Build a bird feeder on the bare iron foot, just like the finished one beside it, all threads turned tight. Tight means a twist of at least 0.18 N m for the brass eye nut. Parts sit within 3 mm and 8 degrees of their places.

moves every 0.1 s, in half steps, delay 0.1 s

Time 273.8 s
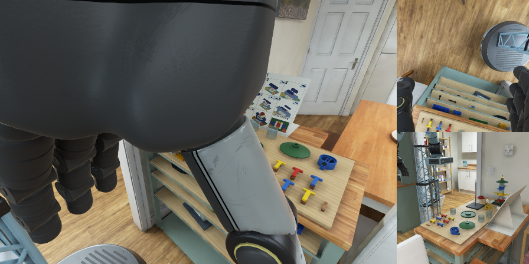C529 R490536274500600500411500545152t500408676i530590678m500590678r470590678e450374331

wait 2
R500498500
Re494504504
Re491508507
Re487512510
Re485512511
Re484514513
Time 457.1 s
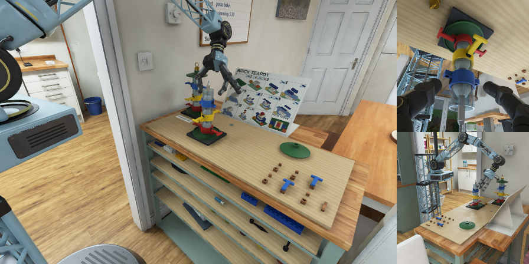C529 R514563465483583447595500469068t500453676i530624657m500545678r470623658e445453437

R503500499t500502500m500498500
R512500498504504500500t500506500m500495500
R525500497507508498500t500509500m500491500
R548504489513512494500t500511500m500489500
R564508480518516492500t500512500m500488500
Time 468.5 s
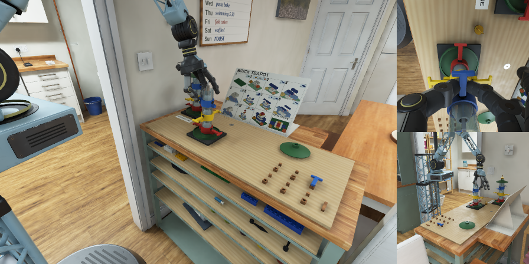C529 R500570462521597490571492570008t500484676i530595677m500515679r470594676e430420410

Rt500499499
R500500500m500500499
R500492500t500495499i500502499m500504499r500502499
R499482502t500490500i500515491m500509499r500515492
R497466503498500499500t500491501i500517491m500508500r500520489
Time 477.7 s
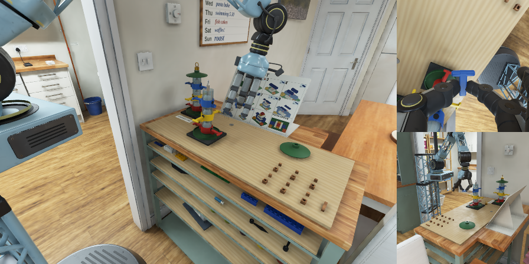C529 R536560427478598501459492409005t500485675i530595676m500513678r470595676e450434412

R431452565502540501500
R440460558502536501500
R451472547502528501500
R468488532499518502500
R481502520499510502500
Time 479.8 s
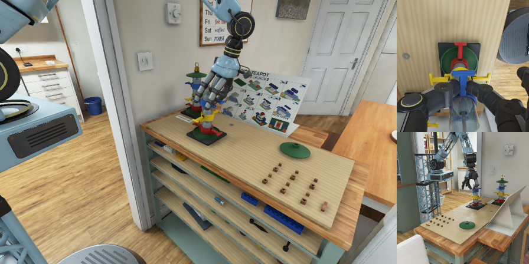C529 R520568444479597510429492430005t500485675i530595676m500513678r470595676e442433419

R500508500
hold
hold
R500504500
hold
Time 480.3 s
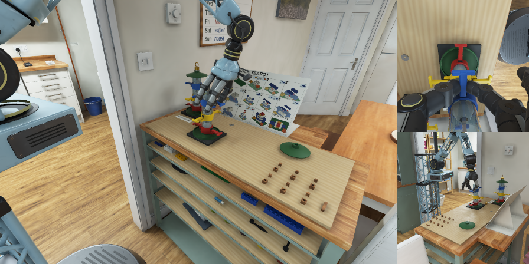C529 R520569444479597510429492430005t500485675i530595676m500513678r470595676e443434419

hold
R499500502
R497496501
R498486499
R498472499
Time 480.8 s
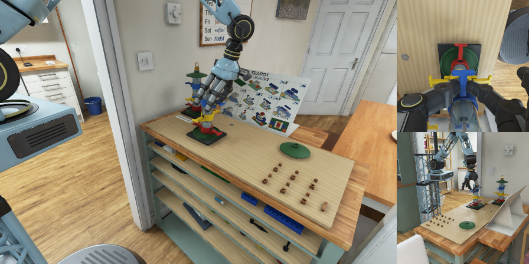C529 R520568444479597510429492430005t500485675i530595676m500513678r470595676e442433419

R498454499501498498500
R498444499
R498442499498498499500
R498448499498498499500
R498462499
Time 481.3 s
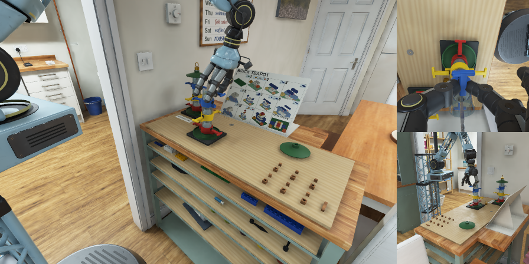C529 R519556444480597509430492429005t500485675i530595676m500513678r470595676e437427416

R496476499
R498490499
R500496500
R500498500
hold
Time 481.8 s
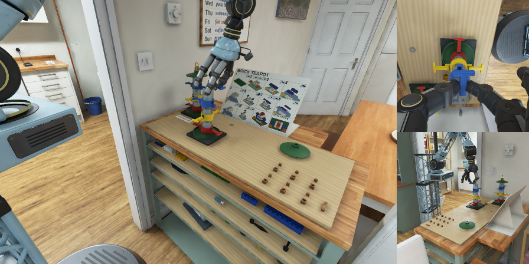C529 R519552444480598509431492428005t500485675i530595676m500513678r470595676e435426415

hold
hold
R502512501499500502500
R502524501
R503544503499502502500
R503556503501504503500
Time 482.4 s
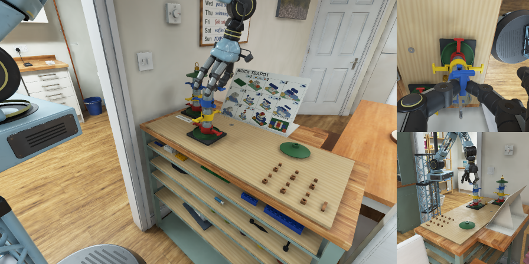C529 R519555444479597509431492429005t500485675i530595676m500513678r470595676e438428417

R502556501
R503548499
R500534500
R497524501
R498516499
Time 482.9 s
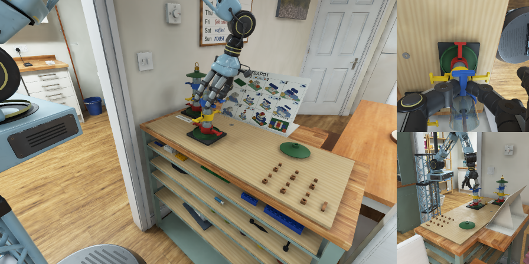C529 R520566444478597510429491430005t500485675i530595676m500513678r470595676e442433419

R500512500
R500508500
R500506500
hold
hold
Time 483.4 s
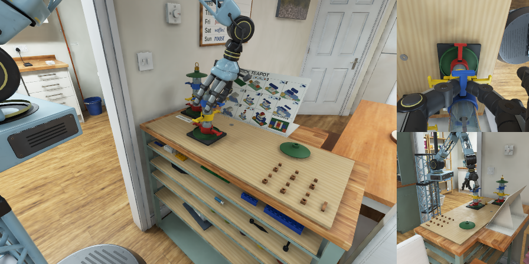C529 R520570444478597510430491430005t500485675i530595676m500513678r470595676e443434420

hold
R500502500t500512495m500479491
Rt500499500m500499500
R500504500m500500499
R500504500m500500499
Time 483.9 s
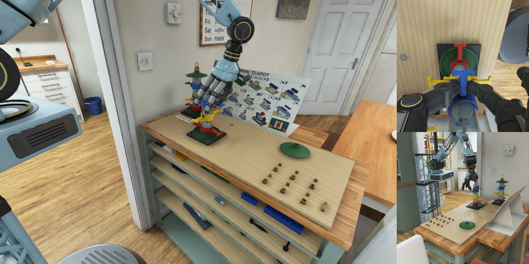C529 R520570444478597510429491430008t500483675i530595676m500515679r470595676e443434420

Rt500500499m500500499
R500500500t500499500
R500494500t500495500i500502499m500504500r500502499
R501486498t500490500i500515492m500509499r500514493
R506474496500498500500t500487501i500517491m500512500r500520489
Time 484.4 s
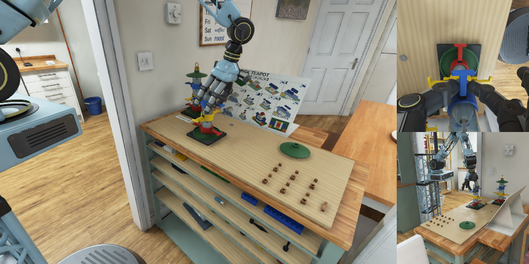C529 R520570444478597510429491430014t500480675i530596675m500518678r470596675e443434420

R512466492498494499500t500487500i500516490m500512500
R527466485499486497500t500489500i500515489m500510500r500515489
R542472480499476497500t500493500i500513490r500511491
R564488474499466497500r500509493
R580508472499458497500t500499500i500505496
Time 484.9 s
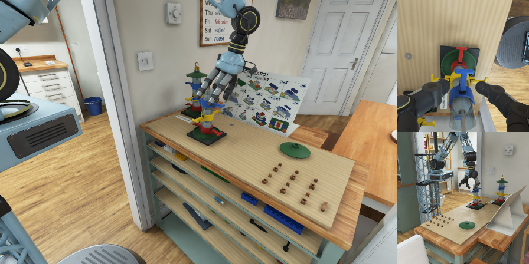C529 R527562441479598506439492421044t500465676i530621660m500533678r470621660e446435418

R592526474501454498500
R596538476501454498500
R596542476501454498500
R596544476501454498500
R597542478501456496500
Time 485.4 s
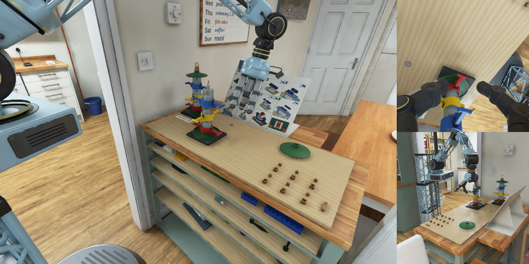C529 R548569435479598498471492405046t500465676i530624657m500533678r470624657e461448416

R599542479501458492500
R601540480503458488500
R600540482503458486500
R601540480503458486500
R600542482503458486500
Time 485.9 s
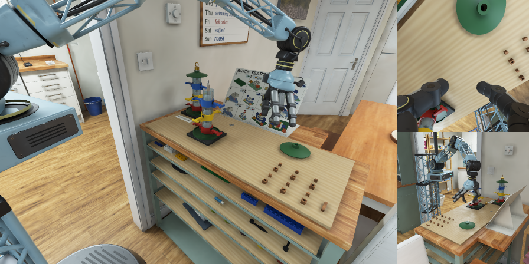C529 R576580428487599492514494401046t500465676i530624657m500533678r470624657e481472411

R600540481505458487500
R599540479505460487500
R591536482505464487500
R577532485506468490500
R555520492506476491500
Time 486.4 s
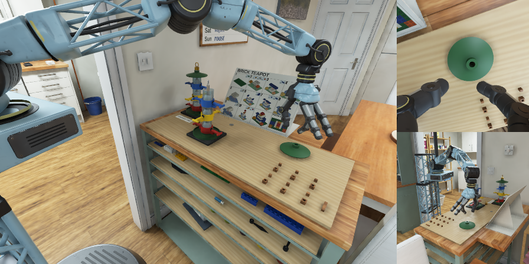C529 R599590424498600493544494410046t500465676i530624657m500533678r470624657e491491403

R537514493505486493500
R518504498502494494500
R506502500
hold
hold
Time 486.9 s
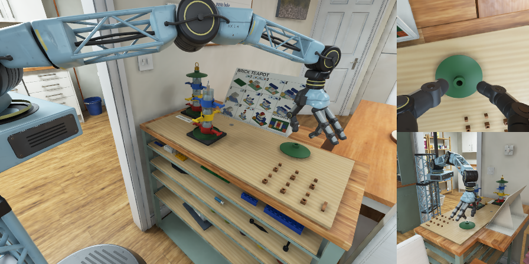C529 R607593422503600496555495417046t500465676i530624657m500533678r470624657e495500398

R494506500
R488512497
R483524495
R478534491
R478542491
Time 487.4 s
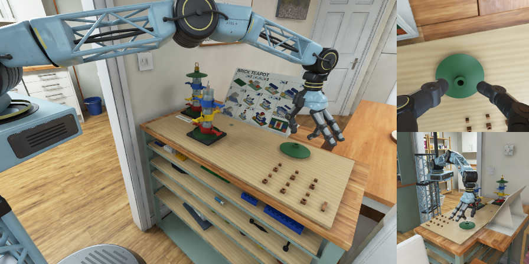C529 R606595422503600496555495416046t500465676i530624657m500533678r470624657e494497400

R483538493
R489536496
R494530498
R498520499
R500510500
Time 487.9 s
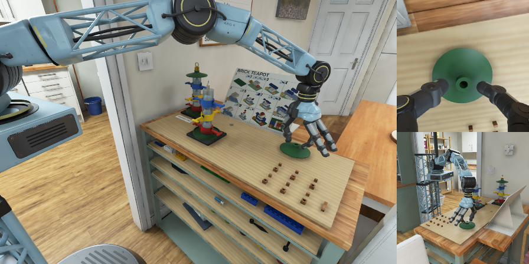C529 R602606420503600496555495416046t500465676i530624657m500533678r470624657e493496401

R500504500
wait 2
Rt500501500m500499500
Rt500505500m500495500
Rt500508500m500492500
Rt500511500m500490500
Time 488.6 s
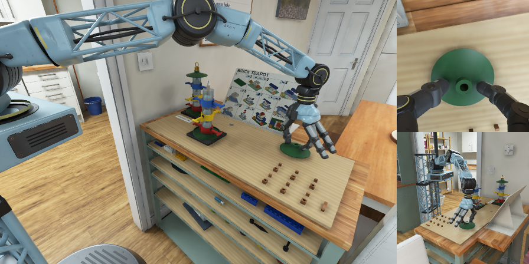C529 R602607420503600496555495416041t500467676i530624657m500531678r470624657e494497401

Rt500511500m500489500
Rt500506498i500498502m500491497r500499501
Rt500513495i500493506m500478491r500496503
Rt500521491m500466483r500492506
Rt500522491i500492506m500465483r500492506
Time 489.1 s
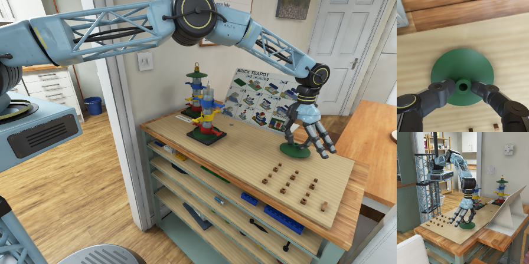C529 R602606420503600496555495416022t500477675i530622659m500521677r470623659e494497401

R499498502t500523490i500492506m500464483r500492506
R499492502t500523490i500492506r500492505
R495480502i500492505r500492505
R488464502i500492505r500492505
R474448505i500492505r500492505
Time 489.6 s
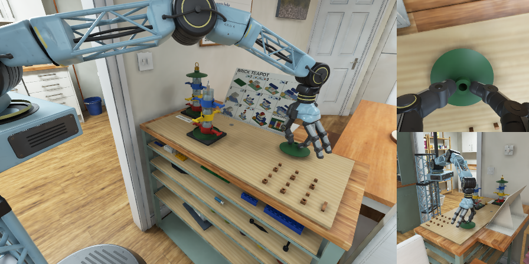C529 R602605420503600496555495416019t500478674i530610668m500520677r470610668e493495401

R455440510i500492505r500492505
R436430515i500493504r500492504
R422424517i500496502r500492504
R417422519
R415424518i500498501
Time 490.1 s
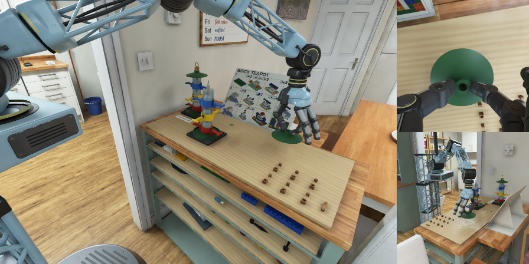C529 R587588424504600496555494416019t500478674i530599675m500520677r470597675e480466407

R415424518
R415422518
R415422520
R415424520
R416424521
